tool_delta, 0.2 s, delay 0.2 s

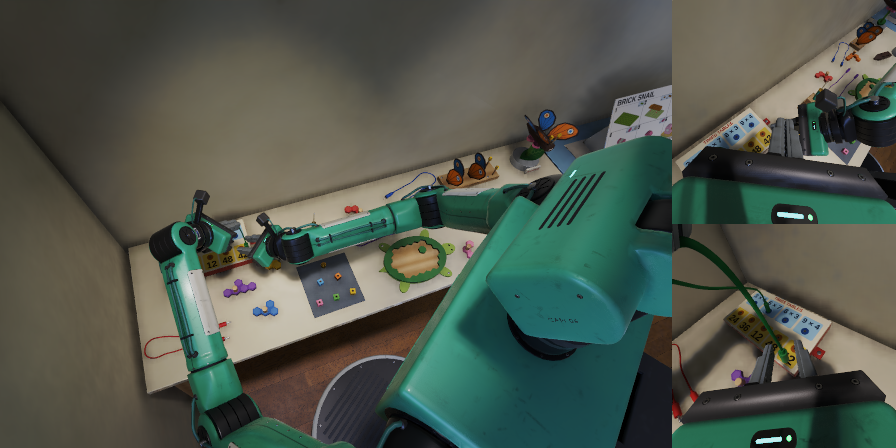R -193 1001 546, -74 59 33, 40 0 91, 30. L -202 859 522, 39 67 63, 86 -1 -52, 1. Base. Camera 1108, 5 85 53, 100 -6 0

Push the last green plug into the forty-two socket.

R500500500500500500470 L500500500500500500499
